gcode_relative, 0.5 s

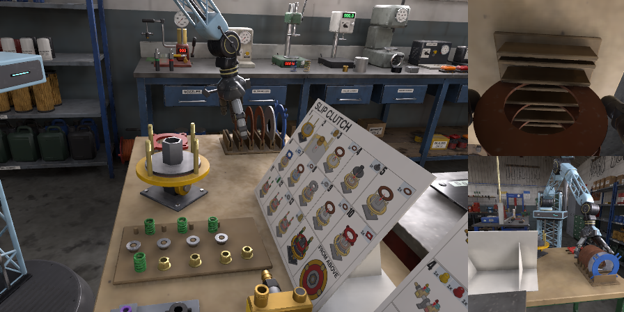R 703 510 925, 19 10 -98, -45 89 0, 140, tips 0 -88 175, 30 127 155, 0 75 179, -30 124 158. Base. Camera 991 -570 1308, -24 88 -41, 96 28 4

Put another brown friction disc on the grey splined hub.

G91 G1 X-0.6 Y-0.6 Z10.8 A0.0 B0.0 C0.0 S120.3
M100 (thumb) 0.0 5.4 0.3
M100 (middle) 0.0 -5.4 -0.3
M100 (ring) 0.0 1.0 -1.0
